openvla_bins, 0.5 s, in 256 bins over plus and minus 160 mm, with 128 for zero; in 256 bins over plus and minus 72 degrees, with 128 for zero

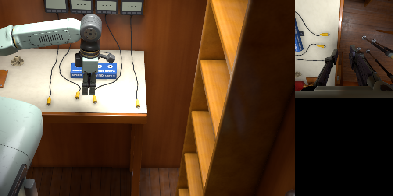R -209 -40 1580, -12 74 66, 15 67 -73, 32. Camera 1206, 6 -74 -67

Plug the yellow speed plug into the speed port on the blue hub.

131 116 179 132 55 66 68
